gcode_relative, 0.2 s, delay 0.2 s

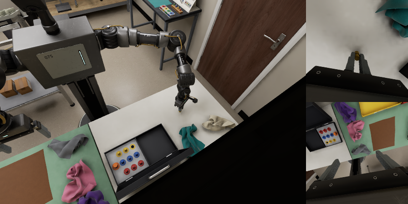R 547 -175 1304, 0 0 -100, 0 -100 0, 110. L 478 571 879, 13 6 -99, 42 -91 0, 14. Base. Camera 880 98 1835, -47 28 -84, 45 89 5

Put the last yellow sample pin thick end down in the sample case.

T2 G91 G1 X0.3 Y0.0 Z4.0 A0.0 B0.0 C0.0 S10.0
